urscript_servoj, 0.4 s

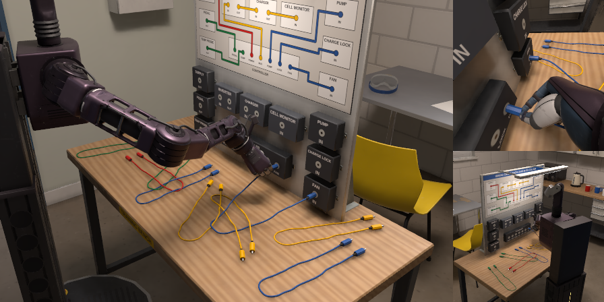R joints 59 45 -75 86 32 -65 150, 623 -235 904, 58 41 -70, 20 -91 -37, 0, tips 12 33 104, 14 45 106, 5 36 57, -8 34 51, -18 34 46. Torso joints 711. Base. Camera 47 -1300 1568, 34 83 -45, 93 -38 0
servoj([1.0311, 0.7811, -1.3054, 1.5007, 0.5614, -1.1357, 2.6094])
rq_move(255)
set_thumb([0.012, 0.033, 0.104])
set_index([0.014, 0.045, 0.106])
set_middle([0.005, 0.036, 0.057])
set_ring([-0.008, 0.034, 0.051])
set_little([-0.018, 0.034, 0.046])
set_torso([0.711])
set_base([0.000, 0.000, 0.0000])

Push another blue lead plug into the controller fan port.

servoj([1.0140, 0.8288, -1.2963, 1.5740, 0.5566, -1.1453, 2.6258])
rq_move(203)
set_thumb([0.013, 0.019, 0.105])
set_index([0.012, 0.062, 0.104])
set_middle([0.005, 0.036, 0.063])
set_ring([-0.008, 0.034, 0.055])
set_little([-0.018, 0.033, 0.049])
set_base([0.000, 0.000, 0.0009])
